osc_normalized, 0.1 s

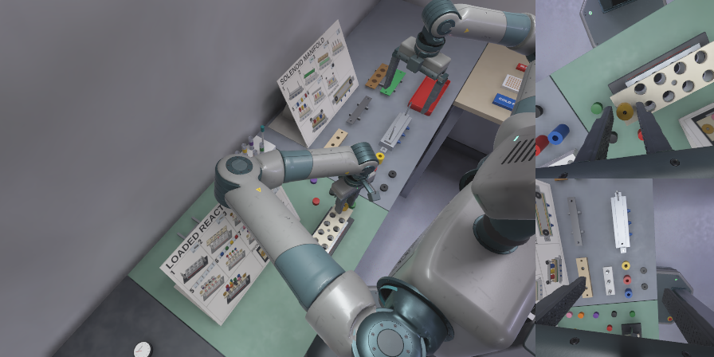R 405 -433 323, 0 0 -100, -100 8 0, 128. L 355 -132 92, 0 0 -100, 20 98 0, 38. Base. Camera 153 405 1095, 38 -37 -85, -71 -70 -1

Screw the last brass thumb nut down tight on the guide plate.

[0.000, 0.000, 0.000, 0.000, 0.000, 0.000, -1.00, -0.001, -0.002, -0.003, 0.002, -0.003, 0.315, 0.40, 0.000, 0.000, 0.000]
